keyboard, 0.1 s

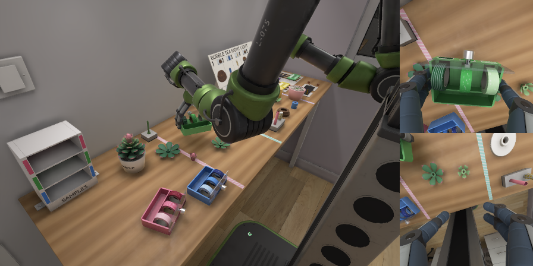R 232 370 708, 10 99 -6, 79 -4 62, 62, tips 0 -40 145, 12 39 147, -12 39 147. L -4 462 732, -1 100 1, 92 0 39, 112, tips 0 64 147, 12 -65 147, -12 -66 147. Base. Camera 1354, 2 58 82, 100 -4 0

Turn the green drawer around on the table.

L> d2 i1 e4 j1 x15
